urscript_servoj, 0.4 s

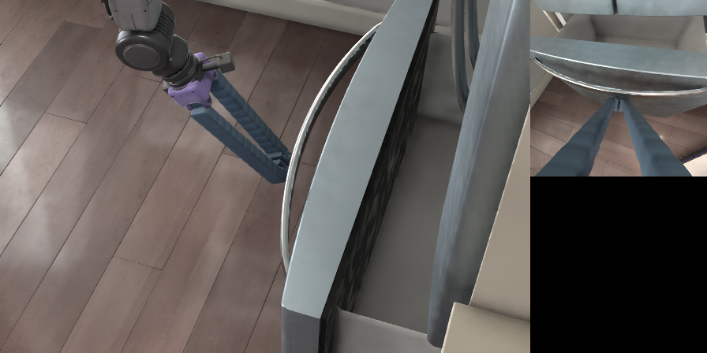R joints 44 59 112 -111 26 4, 448 -640 639, -7 -49 -87, -88 44 -18, 0. Torso joints 143. Camera -577 -310 1903, 61 -18 -77, -31 -95 -2
servoj([0.7753, 1.0345, 1.9498, -1.9436, 0.4462, 0.0690])
rq_move(255)
set_torso([0.143])

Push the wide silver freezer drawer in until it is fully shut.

servoj([0.8755, 1.0474, 1.9160, -2.0050, 0.4454, 0.0265])
